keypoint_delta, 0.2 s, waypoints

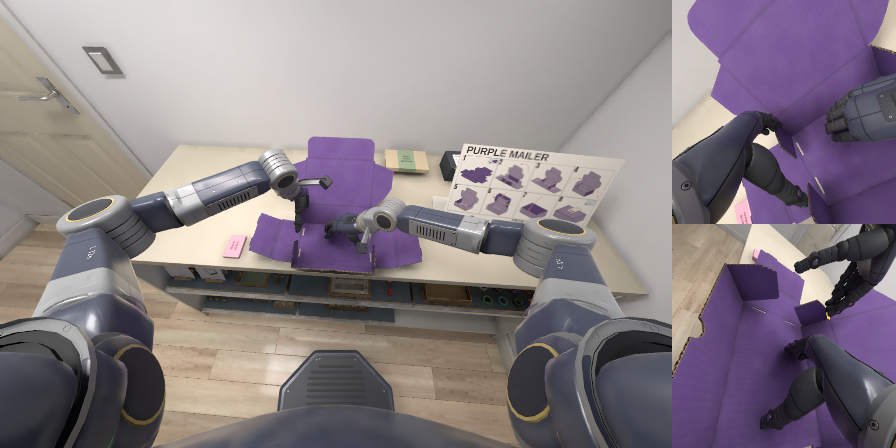R 22 640 393, -3 100 2, -88 -3 47, 96, tips 15 -13 122, 21 107 124, 4 107 125, -13 108 121, -28 105 102. L -107 548 432, -3 97 -26, -7 -26 -96, 96, tips 15 14 122, 21 -108 123, 4 -110 124, -12 -110 120, -28 -107 100. Base. Head 0 54. Camera 654, 0 81 59, 100 0 0

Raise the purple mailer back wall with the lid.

R499520501506496494506503495t501505501i500500500m498505501r500500499l500500500 L498510482500494494500500493t501500500i500499499m500511502r500500500l500499499 B500500500 E500499
